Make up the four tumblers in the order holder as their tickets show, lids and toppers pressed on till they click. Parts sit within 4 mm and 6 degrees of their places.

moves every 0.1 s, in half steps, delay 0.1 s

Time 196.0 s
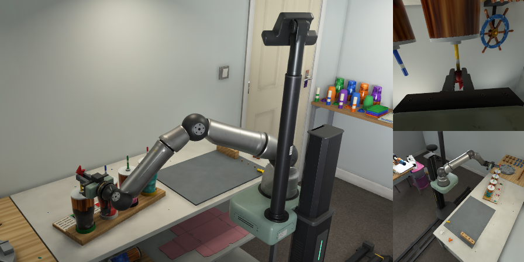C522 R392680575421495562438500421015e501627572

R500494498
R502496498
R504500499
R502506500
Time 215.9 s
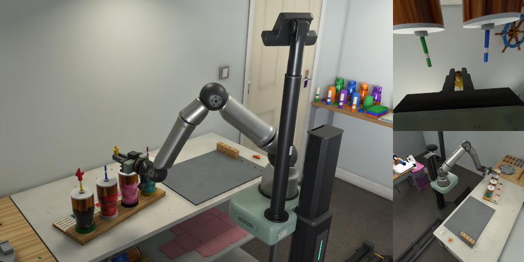C522 R420675610421501561439500421015e517600578

hold
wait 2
R489502486
R478504472
R469506457
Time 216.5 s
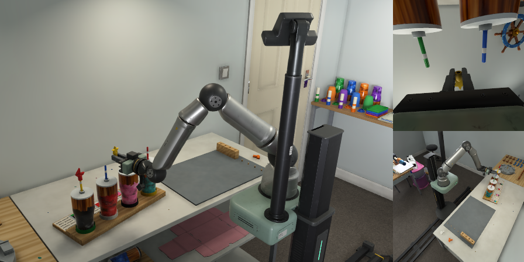C522 R417676608421501561439500421015e516601577

R464506454502500502500
R469504459
R478504472
R491502486
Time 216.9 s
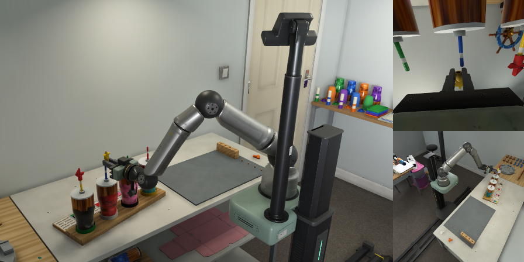C522 R411677599421500561439500421015e513606573

R497500496
hold
hold
R500512500
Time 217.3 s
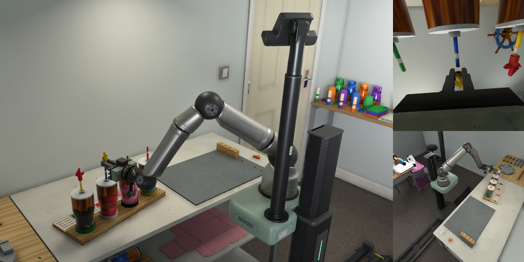C522 R411677599421500561439500421015e513606573

R500522500
R500524500
R500518500
R500508500
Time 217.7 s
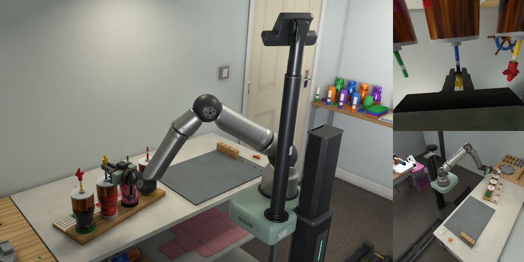C522 R411681599421500561439500421015e511609572

hold
hold
R500512500
R500524500
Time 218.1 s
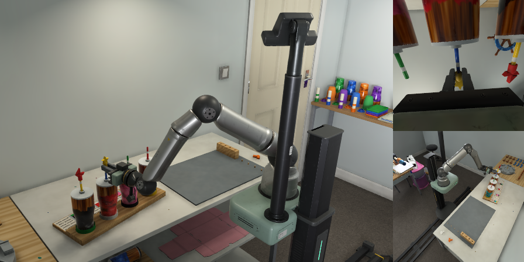C522 R411682599421500561439500421015e511609572

R500528500
R502528500
R500530500
hold
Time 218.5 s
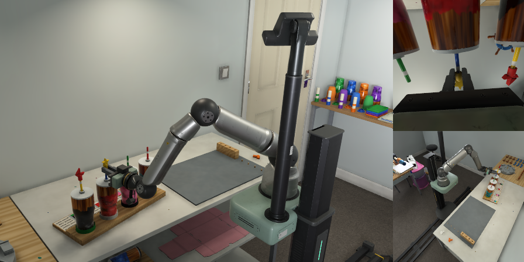C522 R411684599421497561439499421015e509613571

hold
hold
R502516498
R502506498
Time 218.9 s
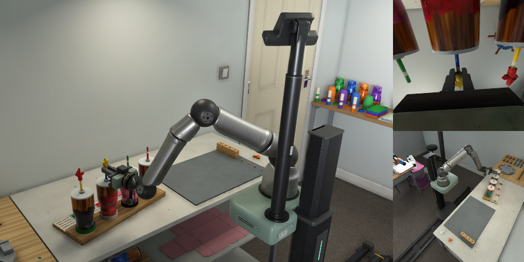C522 R411684599421497561439499421015e508613571

hold
R500506500
hold
hold
R500506500498500498509
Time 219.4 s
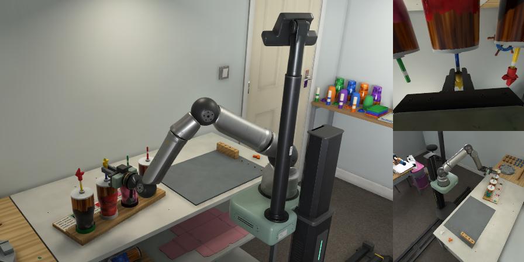C522 R411684599421499561439500421015e509611572

R500504500
R502500498500500498500
R502494498
R502492498502500500509
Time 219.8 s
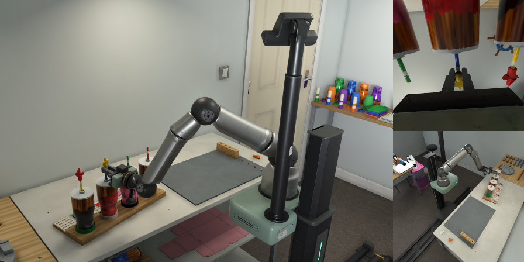C522 R411684599421500561439500421016e509611572

R502492498503500504500
hold
hold
hold
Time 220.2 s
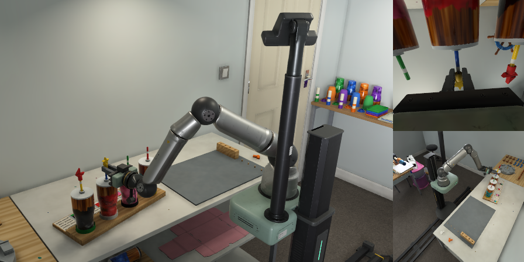C522 R411683598421498561439500421016e510611571

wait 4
R500506500
R500512500
R500510500
hold
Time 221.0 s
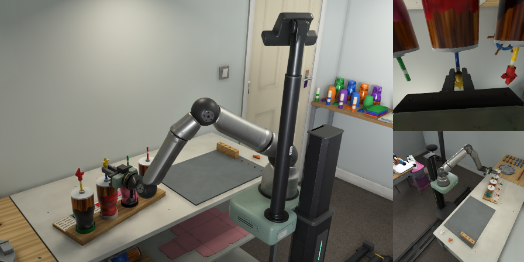C522 R411684598421498561439500421016e509612571

hold
R500502498500500500512
hold
R500502500
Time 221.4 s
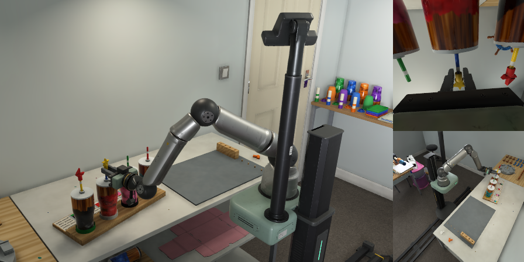C522 R411684598421498561439500421028e509612571

hold
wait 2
R523500483
R545492470
R550460484e533452502
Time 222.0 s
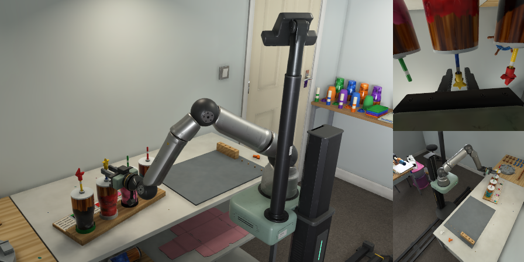C522 R413685597421498561439500421028e510611570

R549436512500502498500e545434520
R564452536493510495500
R581482547485520495500
R589504556478530492500
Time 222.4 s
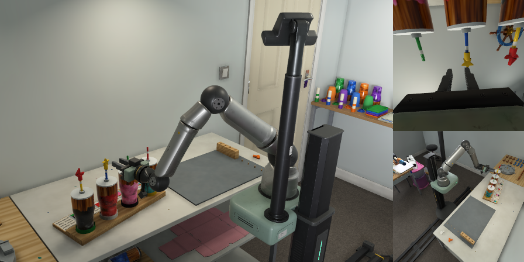C522 R426675598423500563437499423028e519599573

R595514558473536489500
R597522558473536489500
R600526559474532491500
R600528559476530491500
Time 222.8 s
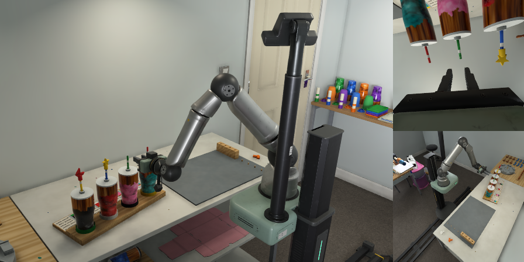C522 R449678612443520579418491443028e529588579

R599528557478530490500
R597530556478530490500
R595530558478530490500
R595530558478528492500
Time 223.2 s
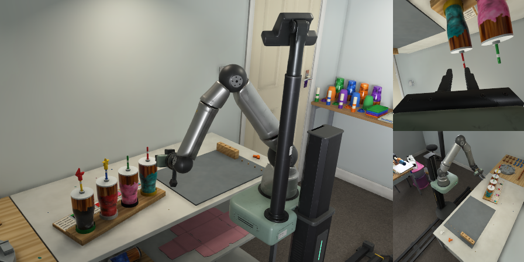C522 R468683623460536584408489461028e534583584

R595530558478528492500
R595528558478528490500
R593528559478528490500
R593528559478528492500
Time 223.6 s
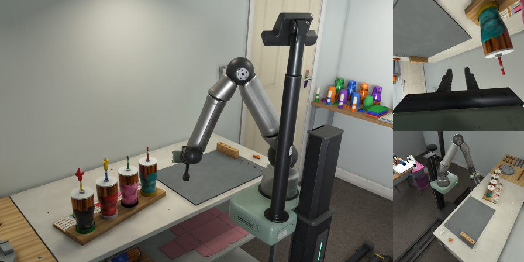C522 R492691637483554582401491486028e543577592

R592528559478528492500
R592526561478528490500
R590528561478528492500
R588526560479526498500
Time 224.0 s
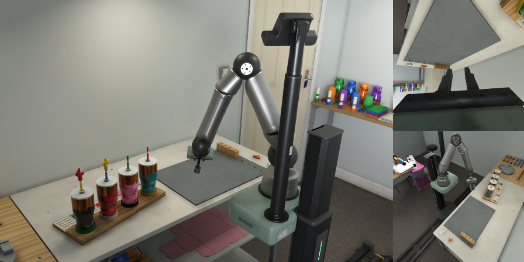C522 R510696649502566575400496506028e548575598

R586526562480526504500
R584526563482528510500
R582526563482528514500
R580526563482526514500
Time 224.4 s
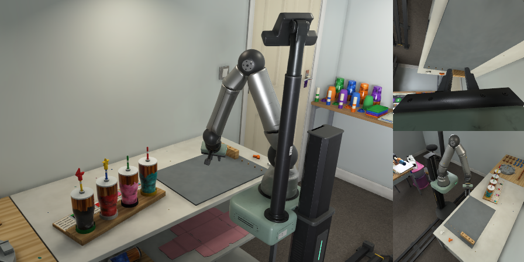C522 R531703664514578560405495530028e554574608

R579526566482526514500
R577526568483528516500
R577524566483528516500
R575524568482526514500
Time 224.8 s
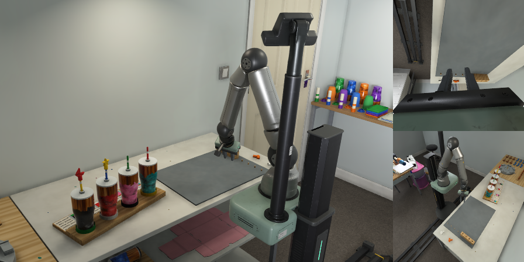C522 R549709679516588546414490550028e558576620

R573524569482526514500
R568524566484526513500e548518574
R566522564486524513500e559520572
R564522565484524513500e576524574
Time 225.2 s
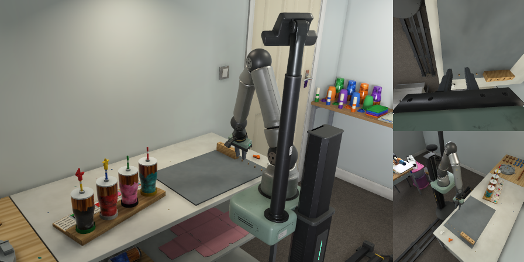C522 R563713692514593532426489566028e564578632

R569522570483526516500e587530576
R570526572481528516500
R569528570481530516500
R567530570479534518500
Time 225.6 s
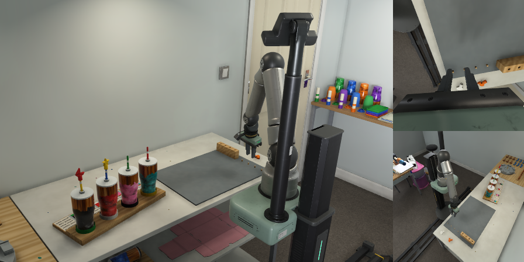C522 R580720709508599515444492582028e588588653

R565530569478536521500
R563536567481530518500
R560542563488518511500
R547546550495508505500
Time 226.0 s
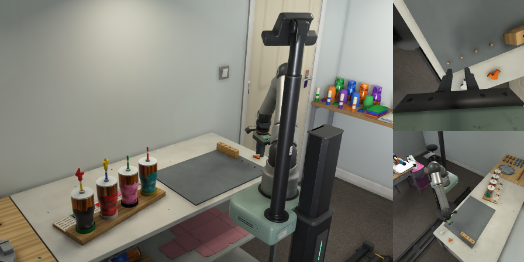C522 R594727724496600500466499594028e606604665

R529544531
R515528515
hold
R500502500
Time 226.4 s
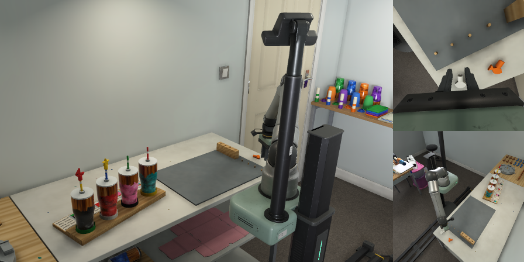C522 R600735730494600498468500595028e609610670

hold
R500500500
R513506505498502502500
R533514512497506505500
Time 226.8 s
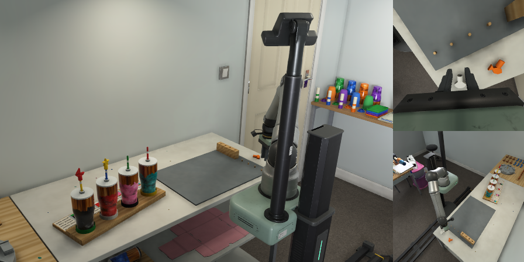C522 R600735730495600499468500595028e609610669

R540526514499506506500
R533532512499504504500
R518536507
R507536503
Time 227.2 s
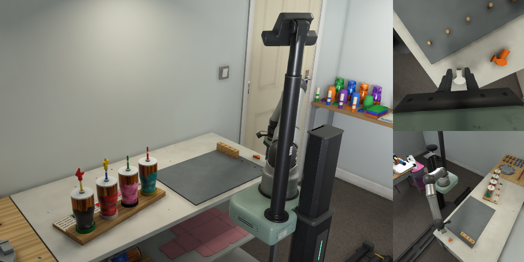C522 R607741733491600497471500596028e615618672

R502524500
R500510500
hold
hold
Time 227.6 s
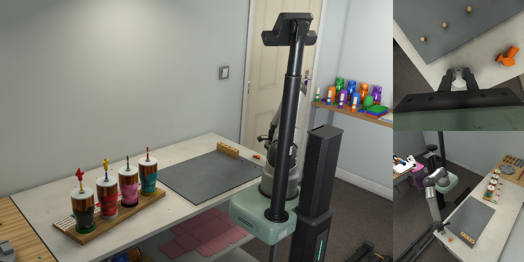C522 R608745733491600497471500596028e615620673

R500500500500500500472
hold
hold
hold
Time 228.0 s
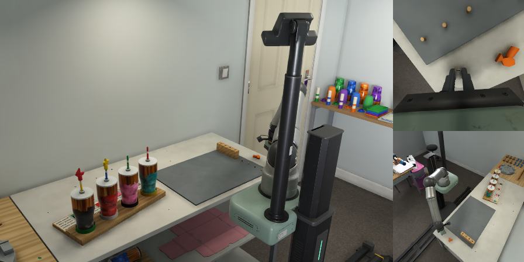C522 R608745733491600497471500596015e615620673

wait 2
R498474498
R493444495
R476426484
R458422474502498500500
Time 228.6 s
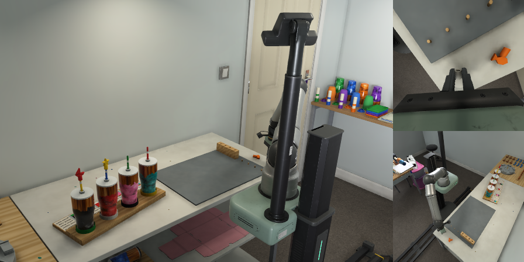C522 R605735732491600497471500596015e614612669

R446432466509486492500
R441446463516474487500
R433456462519468482500
R428460457520466480500
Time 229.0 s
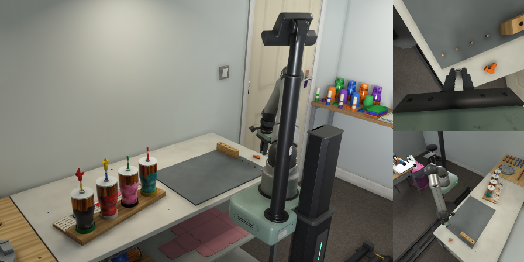C522 R594723725498600506459494591015e606600662

R423464454522464479500
R421466453521466482500
R417468452519468482500
R419472453519470482500
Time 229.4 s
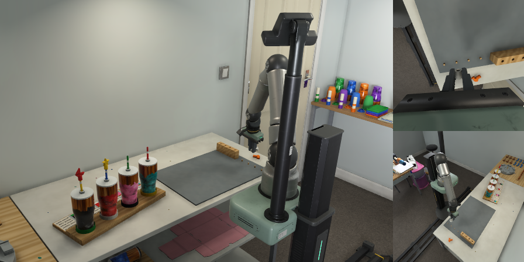C522 R575714714510596525433488573015e581584647

R424474456519472482500e410474437
R426474458517474484500
R428474457515474485500
R424474458517474484500
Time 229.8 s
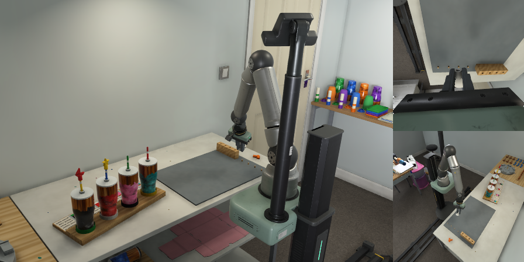C522 R558709704515591540418489555015e562579633

R422474459517472484500
R417472453517470484500
R415470452519470482500
R412468450521470482500
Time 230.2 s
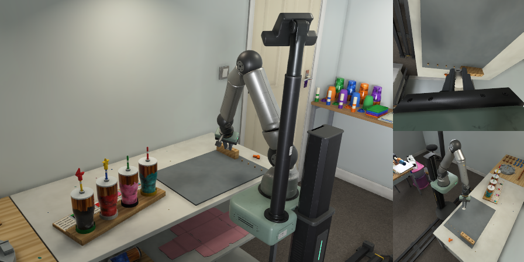C522 R543703695515583553407493537015e552578621

R410470451522470485500
R410470451521470494500
R410468451522470500500
R409468451524468505500
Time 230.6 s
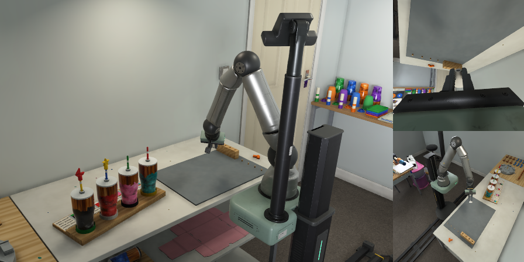C522 R521695683505570571401496511015e548576606

R407468452524468507500
R406468450524470509500
R406468448524470509500
R408468449524470509500
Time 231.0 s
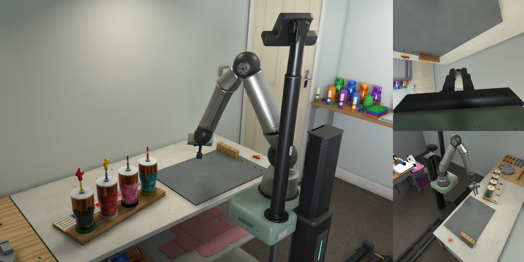C522 R502689673486558580401491489015e548576601

R406468450524468509500
R408468447524468509500
R407466445527468511500
R407466445527470511500
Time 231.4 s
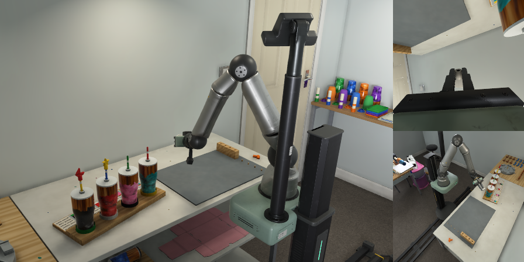C522 R482681661463540584407488464015e543577597

R407466443524468509500
R407468443526466509500
R409470443529464511500
R411474444529462512500
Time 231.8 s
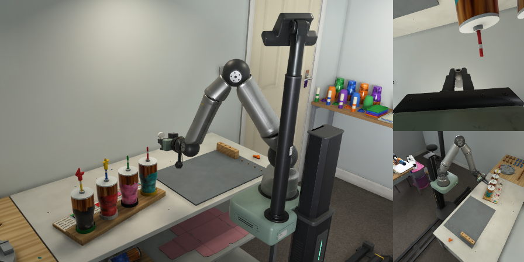C522 R458673647437517576422492437015e535582592

R418480447527464511500
R423488450522472510500
R434502456516482507500
R453518469507490503500e463532481
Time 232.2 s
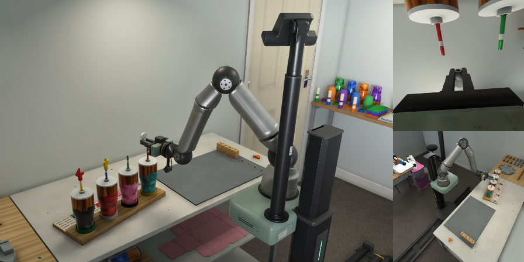C522 R443671637423502563437499423015e528587590

R474524483e473524485
R491514494500500500500
R498504500
hold
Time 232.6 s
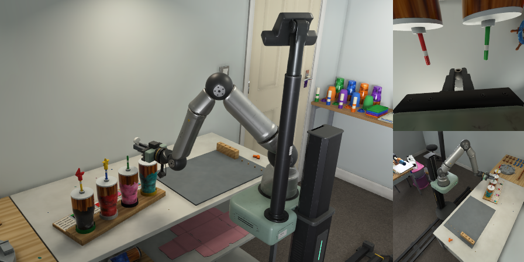C522 R438674634421500561439500421015e522593587

hold
R491502486
R478504472
R469506459
R465506456
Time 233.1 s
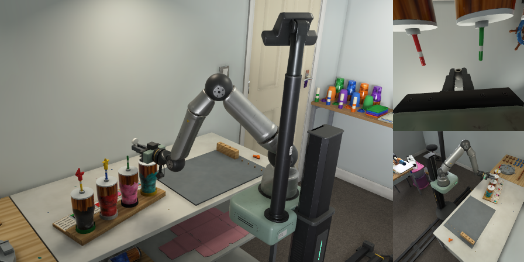C522 R435674631421500561439500421015e521594586

R470504461
R480504471
R491502486
hold
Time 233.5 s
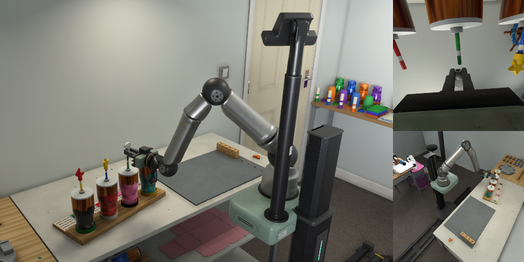C522 R429676622421500561439500421015e519596582

hold
hold
hold
R502510500
R502522500
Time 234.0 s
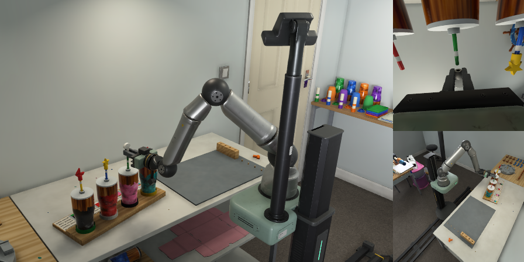C522 R429676622421500561439500421015e518597582

R502524500
R500518500
R500508500
hold
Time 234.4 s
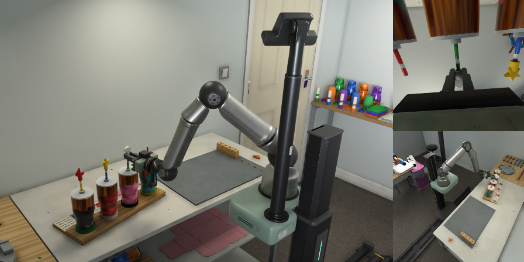C522 R429680622421500561439500421015e516599582

hold
R500512500
R500522500
R500526500
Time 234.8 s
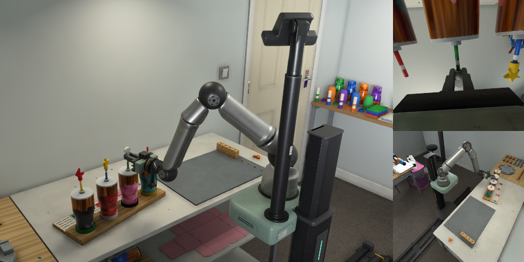C522 R429681622421500561439500421015e516600582

R500526500
R500526500
hold
hold
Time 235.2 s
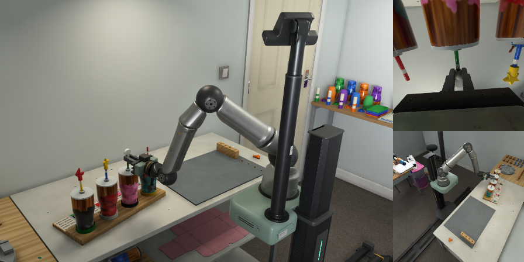C522 R429683622421496562438499421015e513603581

R502514498
R502506498
R502504500
hold
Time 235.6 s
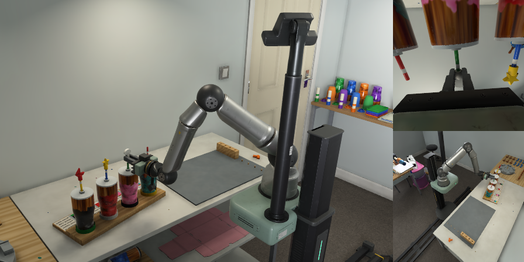C522 R429683622421499561439499421015e514602581

hold
R500504500500500498509
hold
R500496498
R502490498
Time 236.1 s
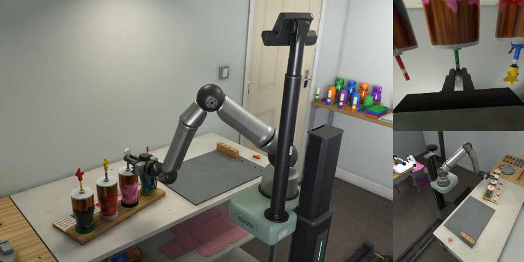C522 R429683622421499561439500421016e514602582

R502490498500500498500
R500496500500500498509
hold
hold
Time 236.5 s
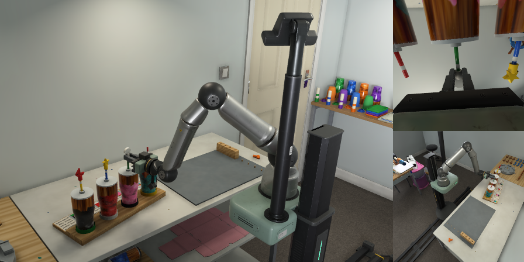C522 R429681622421500561439500421016e516600582

R500506500
R500512500
R500510500
hold
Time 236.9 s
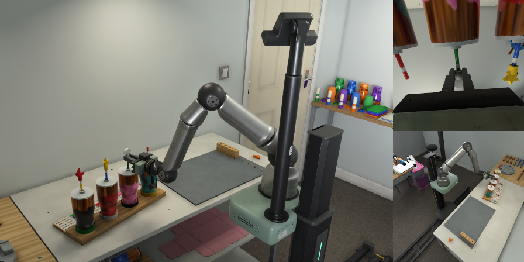C522 R429683622421500561439500421016e515601582

hold
R500502500500500500512
hold
hold
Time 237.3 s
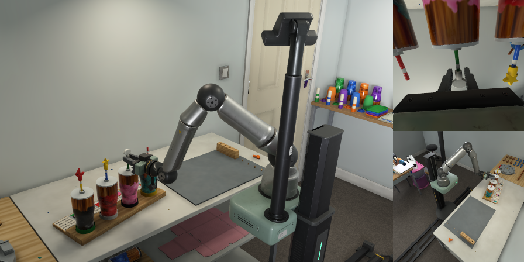C522 R429683622421500561439500421028e515601582

hold
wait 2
R521498483
R541490469
R534452475
